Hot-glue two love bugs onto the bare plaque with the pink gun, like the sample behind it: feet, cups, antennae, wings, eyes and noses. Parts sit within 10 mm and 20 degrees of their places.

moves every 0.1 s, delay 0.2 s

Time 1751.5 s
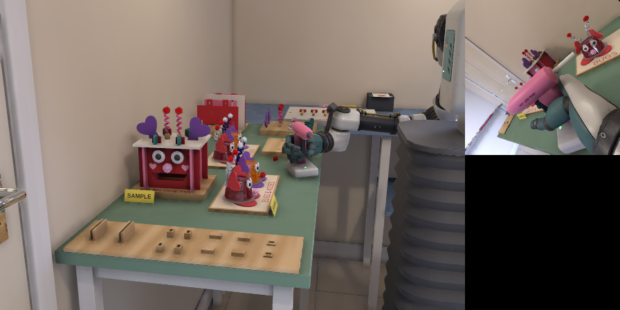C516 R543590581476507403403497524021t512502625i520538613m505537604r492525575l483526584e657578616

R499487498i499497495l503502496
R499477499t500501500i499498495l504500495
R498473503503500502500
R497479509506501504500
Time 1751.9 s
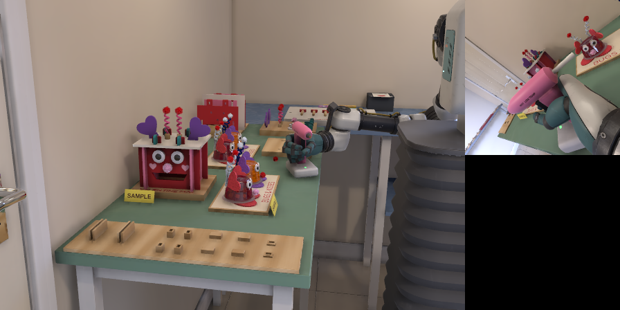C516 R543588581476507403403498523000t515520624i520534606m505537603r491526575l482529581e658577618

R492486522513504508500
R488491534520507512500
R483494547526509516500
R481495554529510518500
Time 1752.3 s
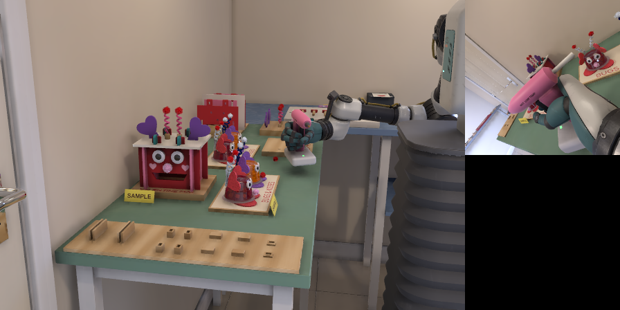C516 R541581586473516405404488526000t514520624i519534603m505537603r491526575l482529581e657570627

R480496557531511519500
R481496557532512520500
R481497555532512520500
R482497554533511520500
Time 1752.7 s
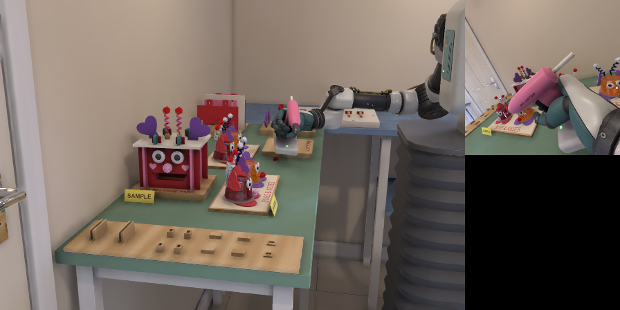C516 R533581608454540420414456527000t514520624i519534603m505537603r491526575l482529581e654560637

R482498553532511519500
R482498553533511520500
R481499554532511520500
R481499555532511520500
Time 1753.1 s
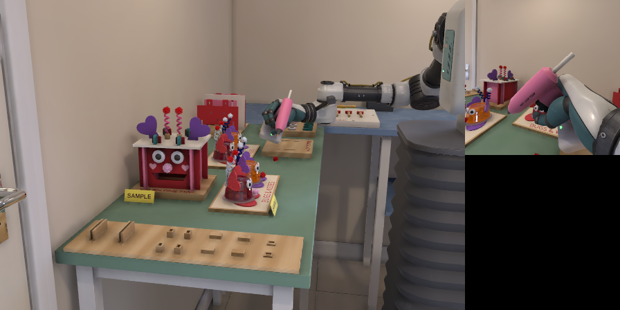C516 R525581630432552449433427514000t514520624i519534603m505537603r491526575l482529581e648557639

R481499555531511519500
R483500549529510517500
R487500537523508514500
R492499523516506509500
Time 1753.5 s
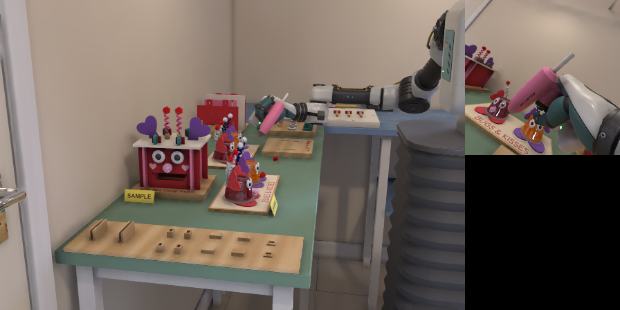C516 R518581650416548476452412492000t514520624i519534603m505537603r491526575l482529580e641560638

R496498511509504505500
hold
hold
hold
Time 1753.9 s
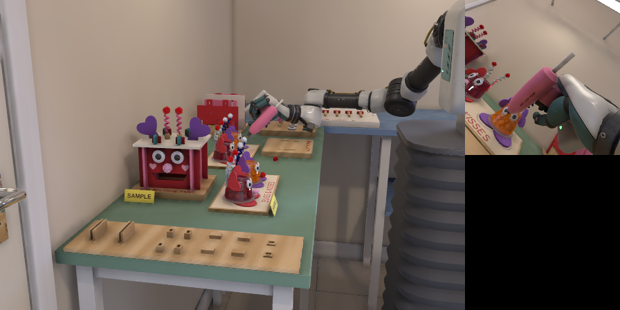C516 R513582662408539494464410475000t514520624i519534603m505537603r491526575l482529580e632561636

hold
hold
R502497500501500499500
hold
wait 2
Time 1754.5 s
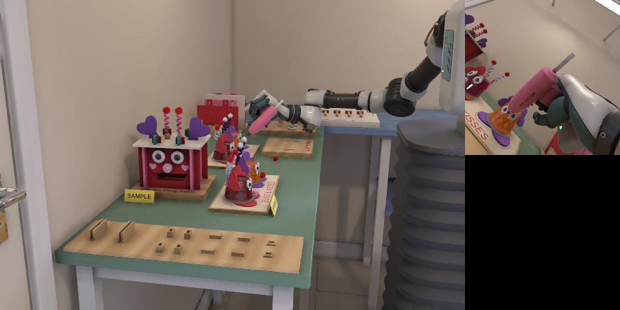C516 R513582662408539495464410475000t514520624i519534603m505537603r491526575l482529580e631561636

R501497498t491501499i500498494m501498493
Rt488505497
Rt490504497i500498495
Rt494501497i501499494m500499497
Rt498500498m499498496
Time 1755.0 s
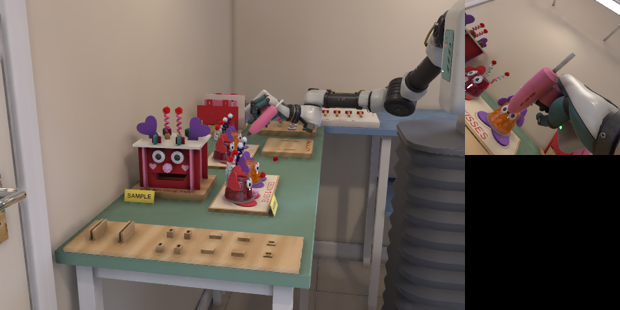C516 R514581662408539495463410475000t505523622i519532598m506535597r491526575l482529580e632561636

Ri501498494m499497495
hold
hold
hold
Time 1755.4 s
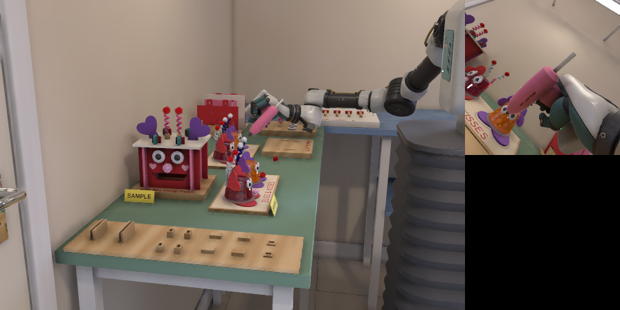C516 R514581662408539495463410475000t502524620i520532595m505534595r492525574l482529580e632561636

hold
R495502500501499502500
R490507500502499503500
R488507500
R491503499501500501500
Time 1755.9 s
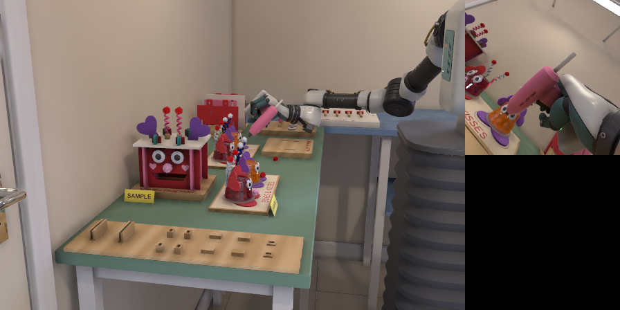C516 R512583662407537494466410474000t502523620i520531594m505534594r492525574l482529580e628562635

hold
R500498498
hold
hold
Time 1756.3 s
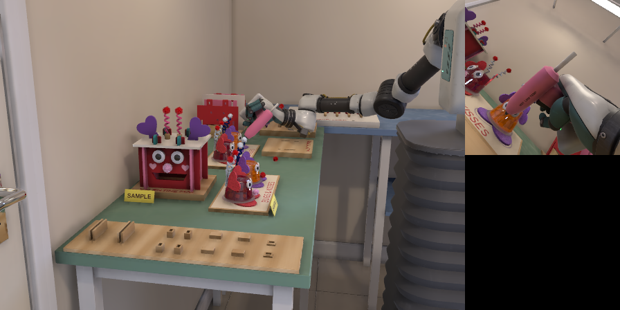C516 R509584662407536494467410473000t502523620i520531594m505534594r492525574l482529580e624562633

Ri499499494m501498492
Rm501495488
hold
Rt500501500
Rm500496492l504500497
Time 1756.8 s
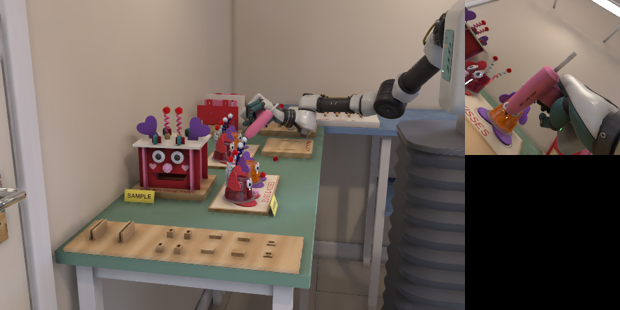C516 R509584662407536494467410473000t502523620i520531591m506533591r492525574l482528580e623562633

hold
Rl504501496
R501497499
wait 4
Ri500499494m500497490
Ri499499493m500496489
Ri499499494
Ri499499496
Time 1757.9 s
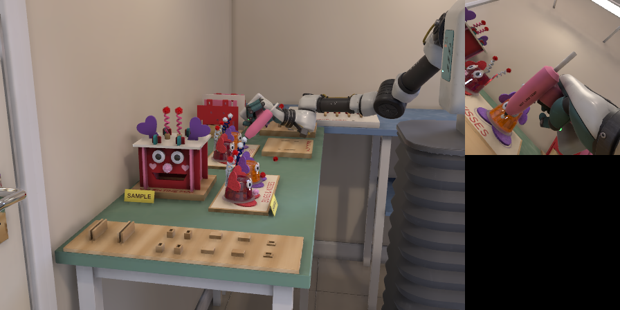C516 R509584663407536494467410473000t502523620i519531590m505533590r492525574l482529579e623562633

Ri500499497
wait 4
Ri500501506m500504509
Rm500507511
Ri501502506m500508512
Ri501501505m500504508
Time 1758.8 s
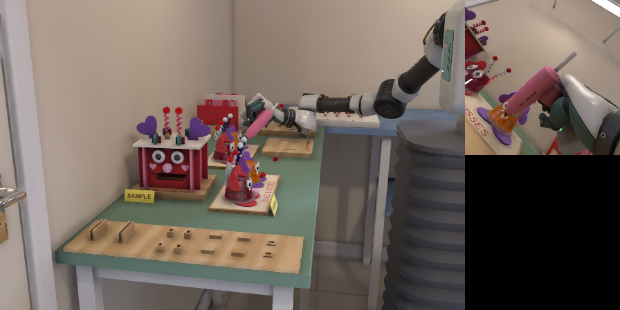C516 R509584663407536494467410473000t502523620i519531590m505533591r492525574l482529579e623562633

Ri500500504m500498504
Ri499499503m500496501
hold
hold
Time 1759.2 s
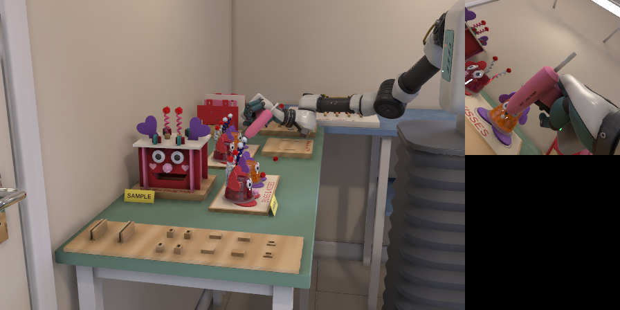C516 R509584663407536494467410473000t502523620i520533599m505539604r492526574l482529579e623562633

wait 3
R509495498
R516492495499499499500
R522490481491493493500
R522489463481486486500t497501499m500499499
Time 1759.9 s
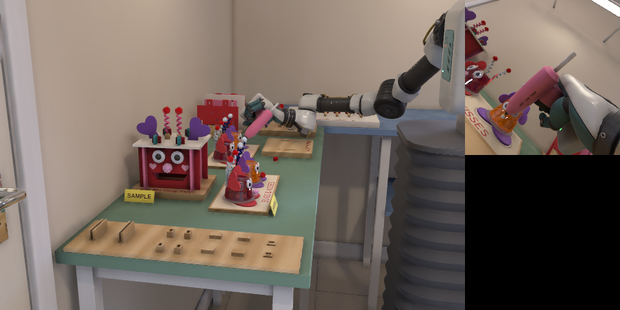C516 R510584662407536494467410473000t502524620i519532601m505536604r492526574l482529579e624562634

R522490445472480480500t495501499
R522491434466478477500t495501498
R524494426462477474500t498501499
R526496422459476472500t501501500
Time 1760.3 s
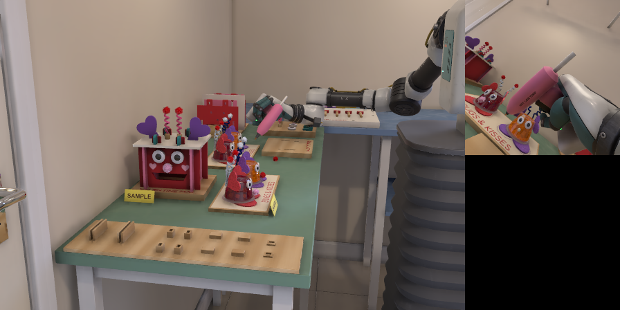C516 R518581650415546472456411486000t499524619i519532601m505536603r492526575l482529579e637560637

R529499420457476471500t501501500
R530502419457477469500
R530505423460479468500
R529509427464481467500
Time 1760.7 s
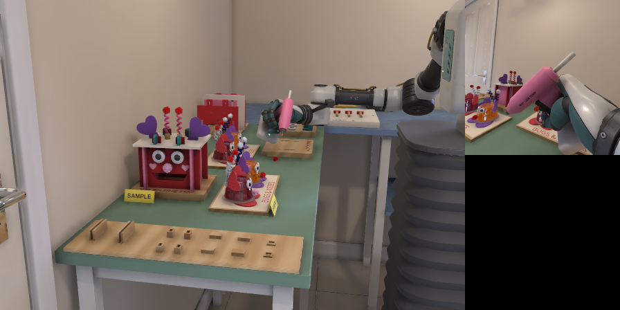C516 R529581620448543426428431511000t498525618i519532601m505535603r492526575l482529579e646561636

R525516437470485469500
R520521447476488473500
R512521468486493483500
R504516487
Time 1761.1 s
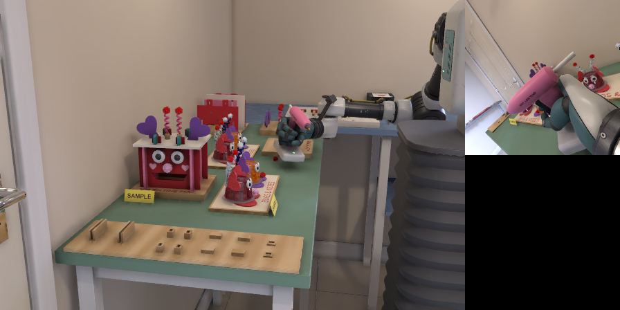C516 R541584592482515403405473514000t498525618i519532601m505535603r492526575l482529579e651571627

R500510498
hold
hold
hold
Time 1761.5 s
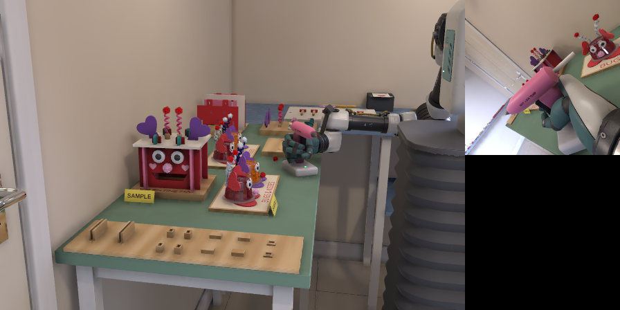C516 R544590583489504401401489510000t498525618i519532601m505535603r492526575l482529579e652577620

R500500499r500500498l502500498
Rr500501500l500499500
R500500499t500498500i500502501m500502501r499502501l499501501
Rt499496501i501504502m500504502r499503501l499502501
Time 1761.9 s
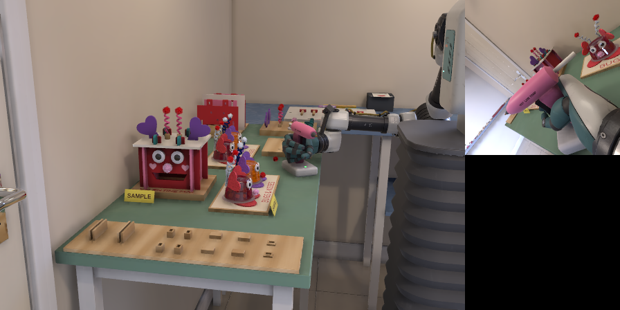C516 R545590584489505401401489510000t498525618i519532601m505535603r492526575l481529579e652577620

Rt503485504i502521515m499519511r498512516l495515516
Rt508474506i502534521m499540518r497548541l493540531
R501498510t511479504i501537519m499538515r496553539l490546527
R503496530t510490502i500534510m500525509r498539521l497545509
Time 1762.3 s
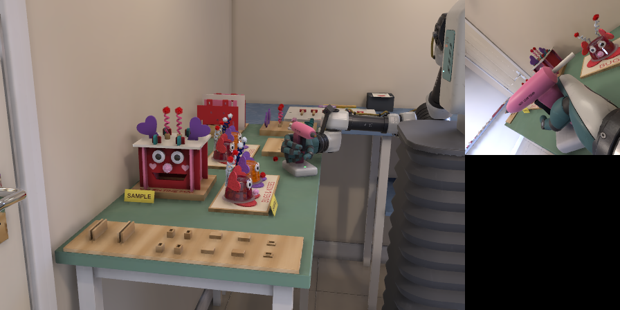C516 R545590584489505401401489510016t499515621i521545611m505548611r490534588l479539591e652577620

R505492549t509501500i500523503m500518504r500520504l501525497
R506490557t506502500i500514500m500513503r500512502l502513496
R505490546i500507500m500509501r500510501l501506498
R503494525i500504500m500504500r500507501
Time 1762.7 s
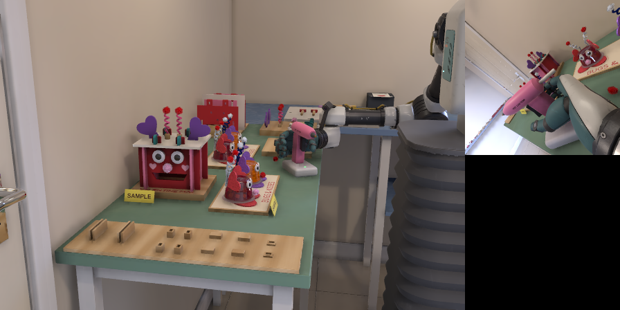C516 R546589596489505401401489510070t512501624i521586626m504586625r488583620l472588610e651572626

Rm500502500
hold
hold
hold
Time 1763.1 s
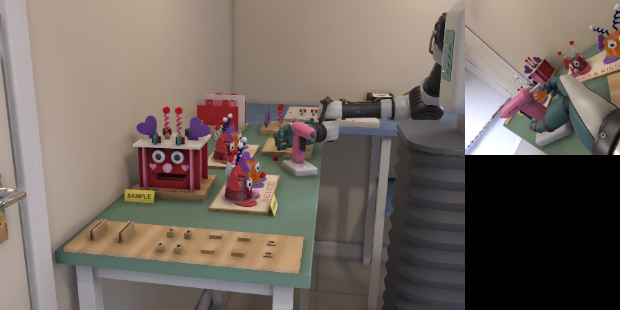C516 R547587606489505401401489510075t514502624i521592626m504592625r488593622l473594608e650566632

Rt501498500i499503500m500495499r500499500
Rt500494500i497507500m500474491r500483497l501493502
Rt500490500i495511499m501459473r501461483l503468500
Rt500489499i495510498m502462458r502454459l507447479
Ri498506499m500480463r502468450l505456455
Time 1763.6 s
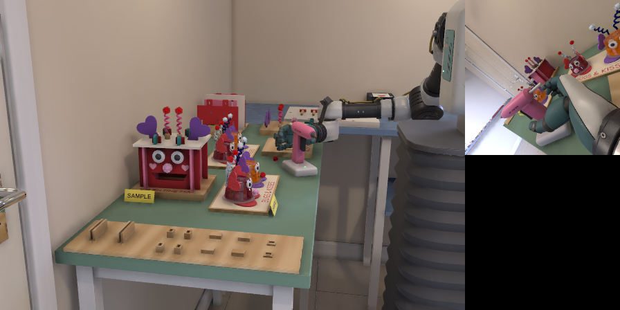C516 R547587606489505401401489510073t515497624i519598626m504574620r488581620l473588609e650566632

Ri498502499m501493482l503480457
Rm501498491l499499474
Rr500501497l500501493
R500498499r500500499l501500498
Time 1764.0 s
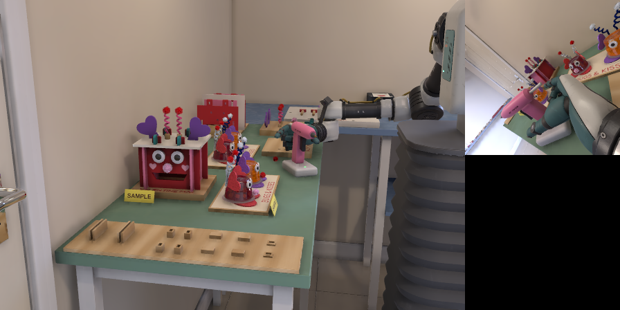C516 R547587605489505401401489510071t515489623i516605624m506545579r490540570l479537569e650566632

R498499502506498500500t500511501i500483502r500500499l501501498
R493502507516495501500
R487504513528492502500t500514500i500486500
R483507518537490503500t500511500i500490500
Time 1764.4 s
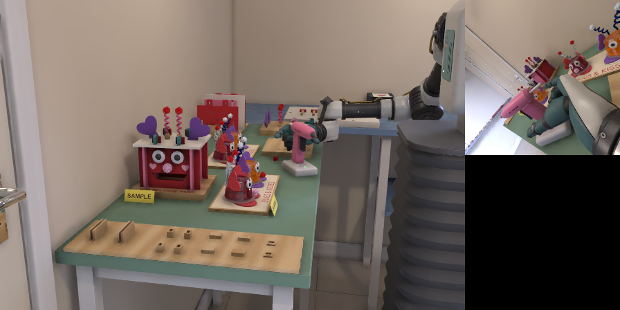C516 R547588606490507401401489509066t515491624i515601625m506544575r490540566l479538561e649566633

R482508520543488503500t500513500i500489500
R482510520546488503500t500514500i500488500
R482510520546489502500t500512500i500488500
R483511519546491502500t500510500i500495500
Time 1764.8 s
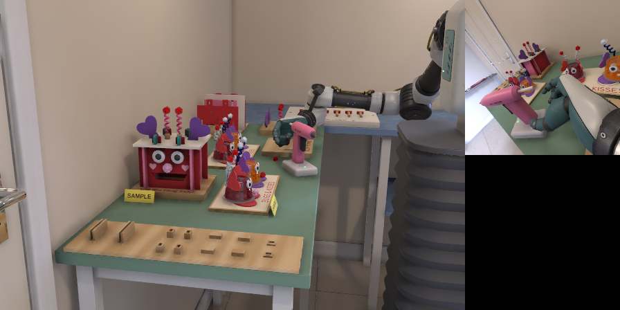C516 R542592613501548412401485491040t515508624i515582626m506544575r490540566l479539560e641565634

R485511517542492501500t500504500i500498500
R488513514536494501500t501508499i501488498m500500499r500500499l500500499
R492513509526496501500t500502500i500497500r500501500l500501500
R497514503515498500500t501510498i501490498m500500499r500500499l500500499
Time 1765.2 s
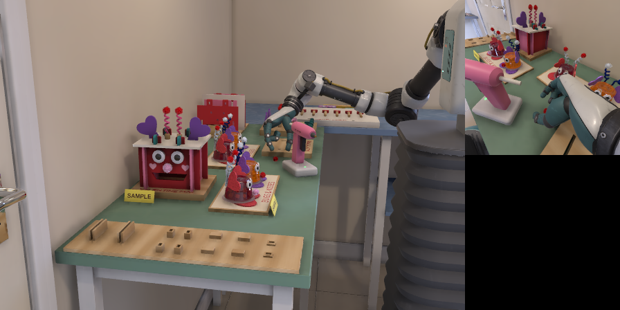C516 R535598622508588453404494472022t515521624i515572626m506543575r490540566l479539560e629569628

R501513499t500499501i499504501m500500501r500500501l500500501
R502511498501500500500m500500501
R502506498t499496501
R501502498
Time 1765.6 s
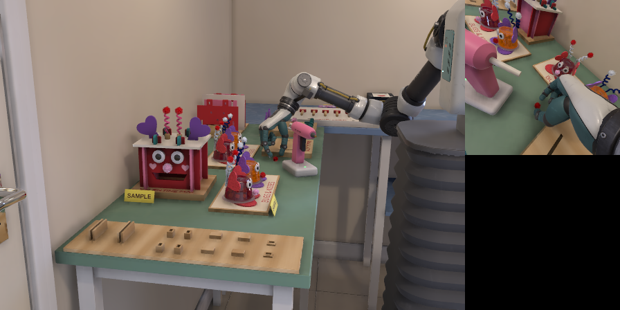C516 R533605625509597476405501468014t515526624i516566625m506543574r490540566l479539560e625574621

hold
hold
hold
Rt500507500i500493500
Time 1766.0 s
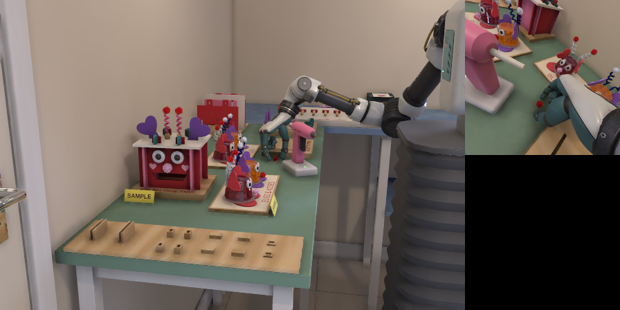C516 R533606625509597476405500468018t515524625i515569626m506544575r490540566l479539560e626575621

R500499500t500504500i500495500
Rt501507498i501492498m500500498r500500499l500500498
Rt500505500i501493500m499500500r500500499l500500499
Rt500503500i500495500r500500501
Rm500500501r500500501
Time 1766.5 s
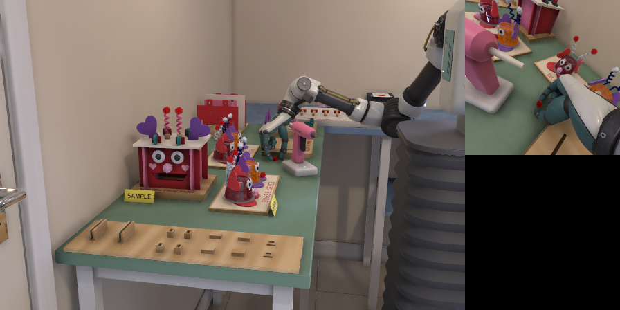C516 R533606625509597475405500468009t515529624i515563625m506543574r490540566l478539560e625574621

Ri500498499
R501497499t500506499i501493498m500500498r500500498l501500499
R501489499m500500497r500500497l501500497
R500481500501498503500t500504499i500496499m500500497r500500497
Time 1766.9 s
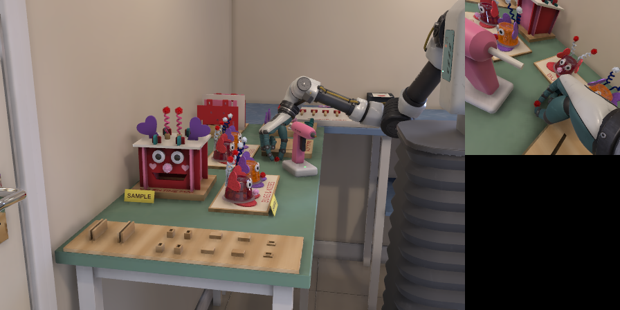C516 R533606625509597475405500468004t515532624i516558625m506543574r490540566l478539559e625574621

R497476508506486515500t501505499i501496499m500500497r500500497l500500497
R494478517512474529500i501495499m500500497r500500497l500501498
R489481525518467536500t501506498i501494498m500500497
R485486528523469537500t501507498i501493498m500500497r500501498l500501498
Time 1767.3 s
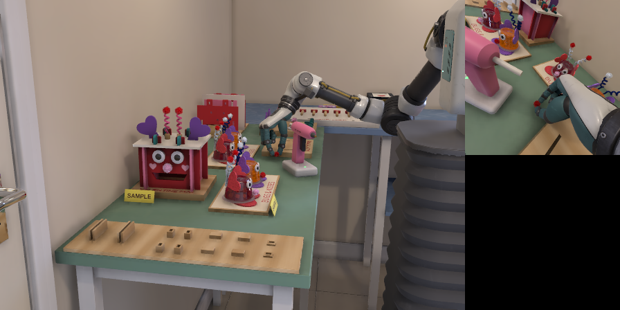C516 R533601626504597478407495463002t515533624i516557625m506544571r490540563l479539556e627572624

R480491529527471535500t500508497i501492497m500500497r500501497
R477498530531473533500t500509497i501492497m500500497l500501498
R474503531533473530500t501510497i502491497m500500497r500501497l500501498
R475509529533475527500m500500497
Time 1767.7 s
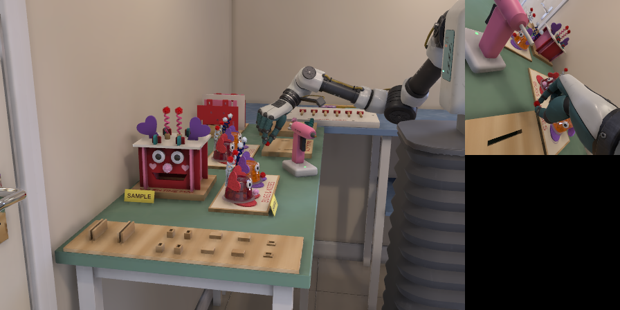C516 R526596637464593498438475425001t515534624i516555625m506544567r490541560l478540554e630566632

R477512525530477524500m500501498l500501499
R483511516520485516500i501490496m500501498r500501499
R489507507
R495503501
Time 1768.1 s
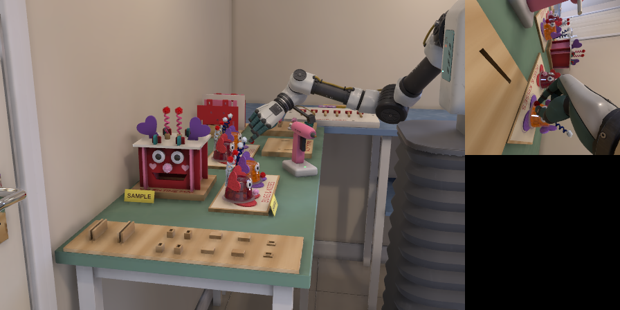C516 R515598649430570515474494404000t515535624i517555625m506544564r490542557l478542552e623566630

hold
hold
Rt502510497i501492497r499501499
hold
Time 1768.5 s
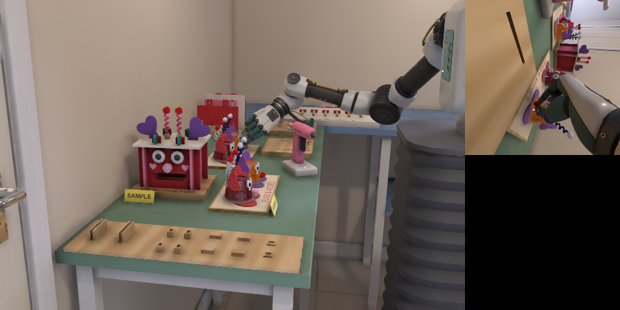C516 R511601651425565516480500402000t515535624i516554625m506545563r490542556l478542551e619566628

R501498498503499503500t502508498i501493498
R501498497509497507500t501507498i501495498
R501498496513496510500t501505499i501495499m500500501
R500499496515496511500i501496499r500500501
